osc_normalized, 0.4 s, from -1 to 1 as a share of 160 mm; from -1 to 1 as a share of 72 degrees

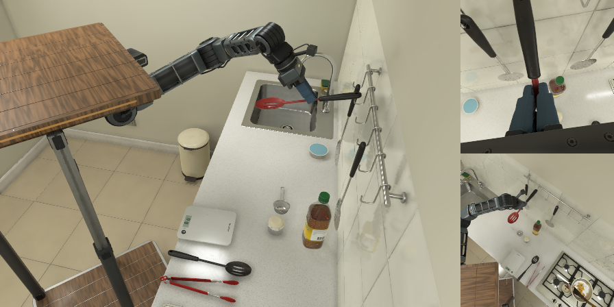R 797 -469 594, 41 -51 -76, -72 -69 7, 8. Camera 96 -1115 1179, 40 63 -67, 85 -53 1

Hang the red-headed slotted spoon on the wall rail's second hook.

[-0.007, 0.002, -0.077, 0.024, 0.017, 0.000, 1.00]
